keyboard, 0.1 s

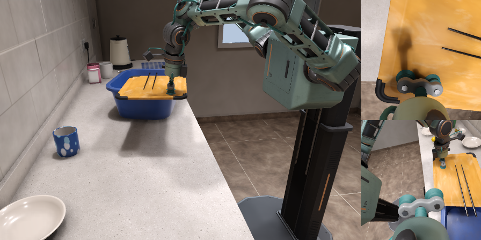R 43 95 1139, 16 63 -76, -97 -2 -22, 40. L -35 297 878, -12 99 8, -1 -8 100, 0. Camera 502, 0 42 91, 100 0 0

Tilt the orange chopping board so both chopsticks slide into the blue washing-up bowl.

L> r7 w3 k3
